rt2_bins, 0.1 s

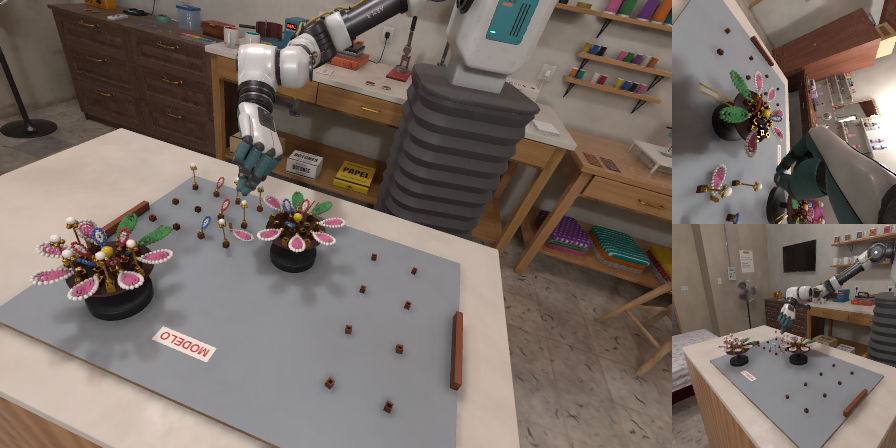R 506 -504 138, 41 -33 -85, 73 68 8, 0, tips 15 41 124, 16 53 126, 6 43 71, -9 40 63, -21 40 57. Base. Camera 1015 -361 475, -80 5 -60, -7 98 16

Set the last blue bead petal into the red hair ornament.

0 127 118 120 126 128 138 253 128 124 128 128 132 128 128 128 128 128 128 128 128 128 128 128 128 128
